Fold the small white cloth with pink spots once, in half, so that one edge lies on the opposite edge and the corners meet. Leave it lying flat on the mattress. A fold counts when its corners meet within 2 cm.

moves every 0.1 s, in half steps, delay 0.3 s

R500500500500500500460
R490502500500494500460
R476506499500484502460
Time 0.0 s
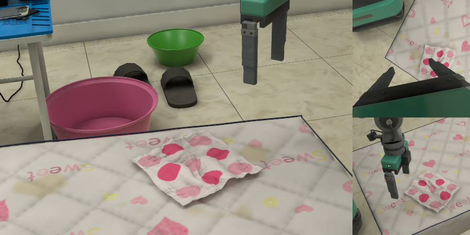C529 R533618508500600500446500416110e604490500

R458512498500474502500
R444516498500464504500
R436520499500460504460
R434520499500458506460
R434522497500458506460
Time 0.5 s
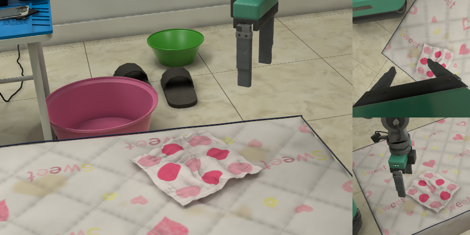C529 R527620508499600500457500410096e601492500

R436522497500458506460
R436526497500458504463
R436526499500458506500
R438530499500458506500
R440530499500458506500
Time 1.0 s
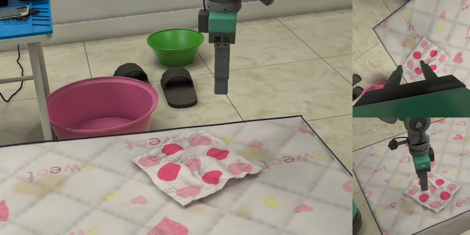C529 R511625508496600499492499400051e591503500

R440532497500458506500
R442536497498458504500
R444538498498458504500
R448538500500462506500
R456534500500466506500
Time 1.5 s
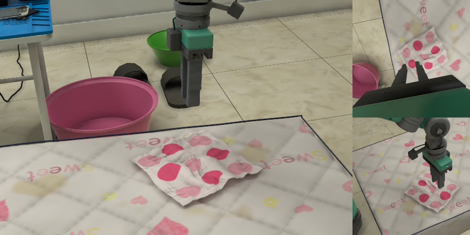C529 R495633507493600497529499404028e582518501

R466532499500472504500
R480522499500482504500
R490510498500492502500
R496502500
hold
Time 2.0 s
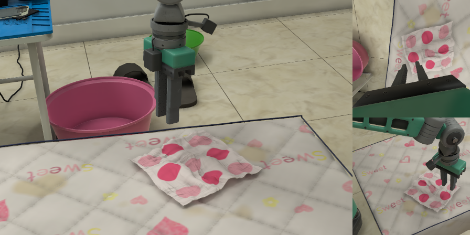C529 R485641506492600494556500417028e575536503

hold
R502518506
R503538512
R505558512500502500500
R502560510500504502500
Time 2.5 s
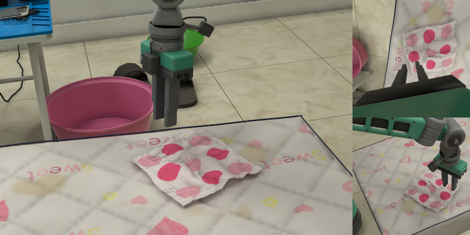C529 R484642506492599494558500418028e575539503

R502556506
R500546504
R498536500500500500500
R498526500
R500514500
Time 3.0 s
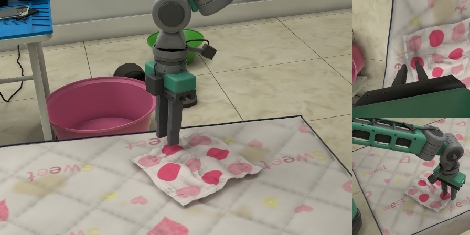C529 R485656509491599494556500417028e575548504

R500504500
hold
hold
R500504500500500500497
R500504500500500500496
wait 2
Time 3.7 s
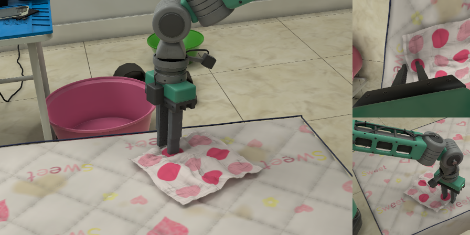C529 R484660509491599494556500417028e575554504

hold
R500504500500500500497
hold
R500504500500500500497
hold
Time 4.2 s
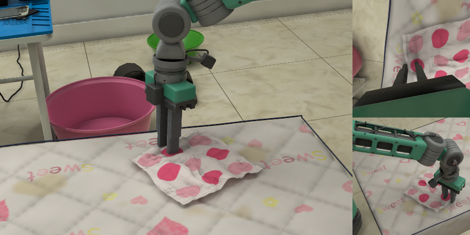C529 R484660509492599494556500417022e575555504

R502504500502500502497
hold
R502504500500500500497
hold
R500504502500500500497
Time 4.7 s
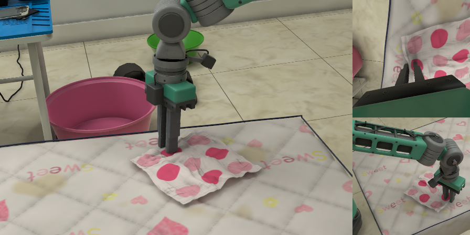C529 R484659509491599494556500417016e575555504

hold
R500504502500500500497
hold
R500504500500500500497
hold
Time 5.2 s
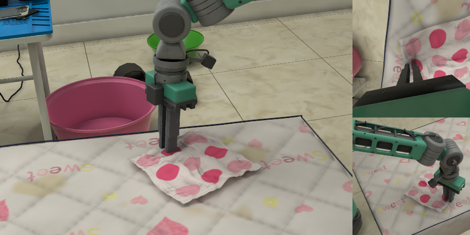C529 R484660509491599494556500417007e575554504

hold
R502498498
R504486496
R509474488
R513470479
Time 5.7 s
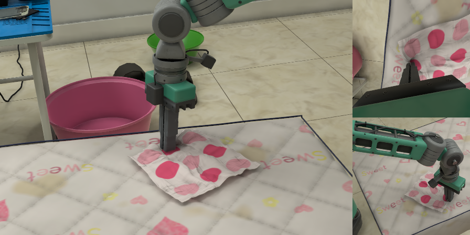C529 R484659509491599494556500417002e575555504

R515480479
R509490488
hold
hold
hold
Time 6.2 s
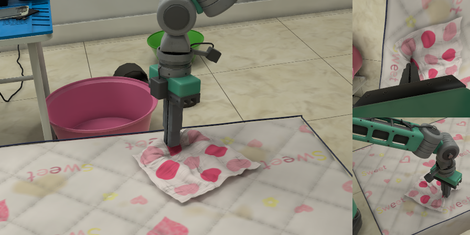C529 R487655505491599494556500417002e575545503

hold
R511500485
R523500469
R532498453
R540500446
R543500442
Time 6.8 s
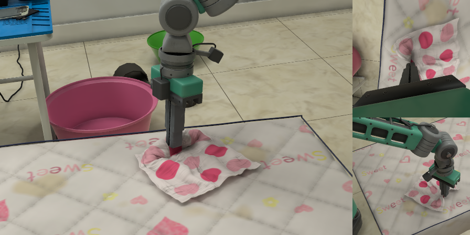C529 R488655503491599494556500417002e575543502

R543500440
R543500440
R543500442
R540504444
R536506450
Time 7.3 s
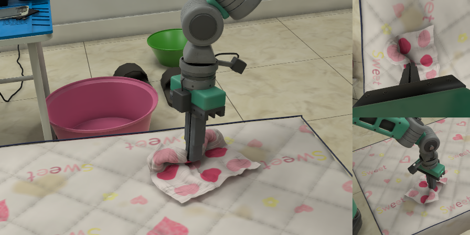C529 R498654490491599494556500417002e578531495

R530508459
R523508469500500500500
R511506483
hold
R500500500
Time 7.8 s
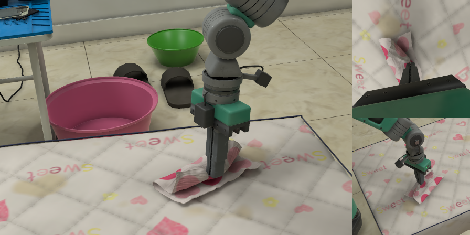C529 R507656477491599494556500417002e580524488

hold
hold
hold
R500500500500500500522
hold
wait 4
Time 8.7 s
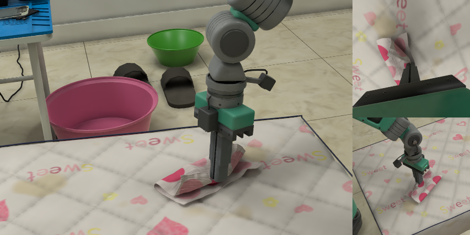C529 R508656476491599494556500417002e581524487

hold
hold
R500496500
R498476500502500498500
R494450502504500496500
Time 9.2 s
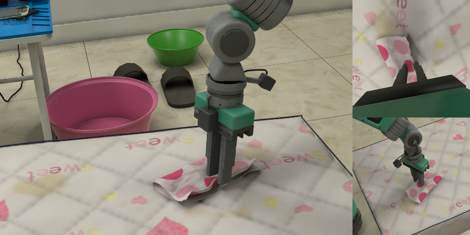C529 R508656476491599494556500417024e581524487

R484424503504498494500
R472412505504498492500
R454414510506498492500
R447428514506498492500
R445446514504498492500
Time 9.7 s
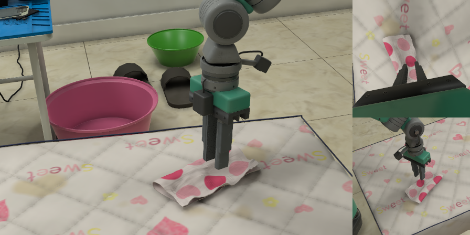C529 R506646476494600496557500418024e582520487

R448462512504500494500
R468480507
hold
R498498500
hold
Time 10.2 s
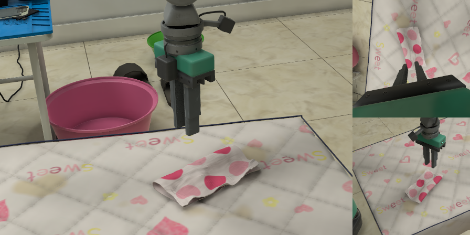C529 R494631479500600500557500418024e579524487

hold
R523506513500500500476
R547512526
R564526535
R570540537
R570556537
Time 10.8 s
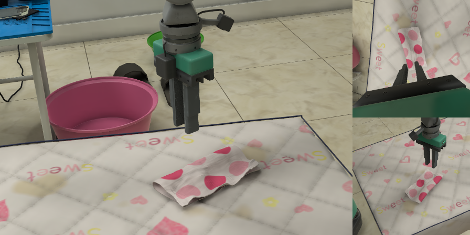C529 R496631481500600500557500418024e579524487

R564564533
R553574528
R543574522
R529570515
R518560509
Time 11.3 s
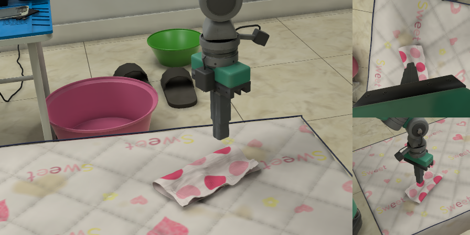C529 R512644490500600500557500418000e583516492

R510540502
R512524495
R515510487
R523506483
R525500481
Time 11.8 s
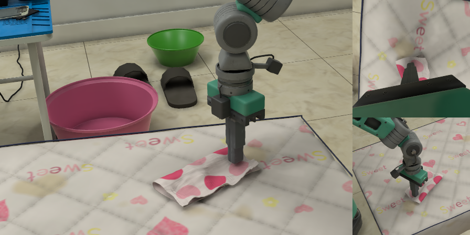C529 R518658492500600500557500418000e582522493

R525500481
R523500483
R521500483
R517500487
R514502489
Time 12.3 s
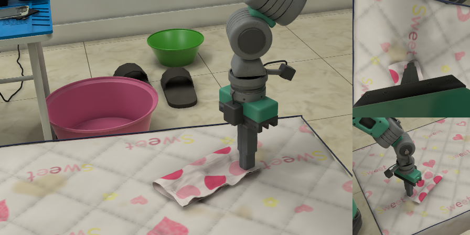C529 R523659488500600500557500418000e583520491

hold
hold
hold
R500484500500500500524
R496462500
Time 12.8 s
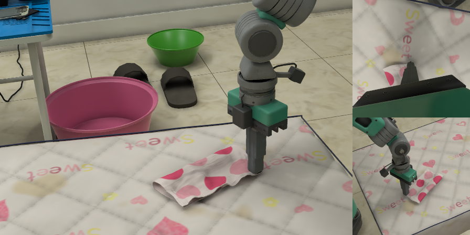C529 R526659486500600500557500418000e584518489

R480432497
R464414494
R444410490
R429420489
R419436488
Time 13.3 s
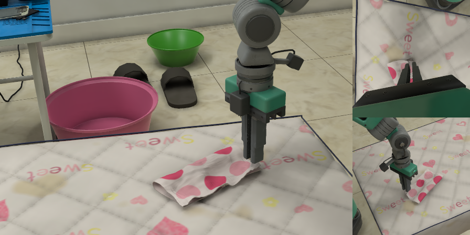C529 R524650485500600500557500418014e586514489

R417448486
R423464487
R435474489
R462486494
R484494497
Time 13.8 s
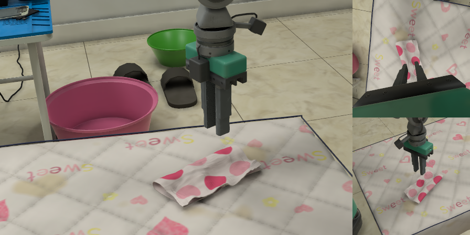C529 R506633482500600500557500418024e585513488

hold
hold
hold
hold
hold
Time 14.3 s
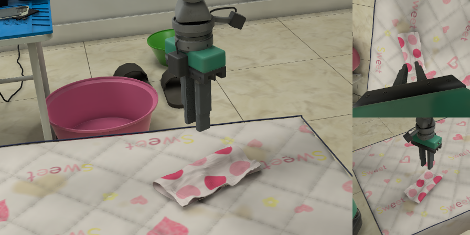C529 R499631481500600500557500418024e581519488

hold
hold
hold
hold
hold
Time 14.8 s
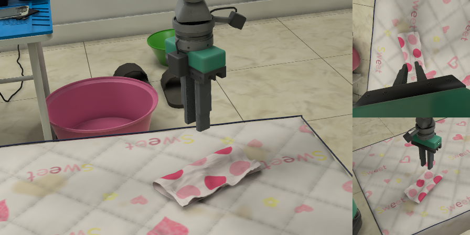C529 R499631481500600500557500418024e581519488

done
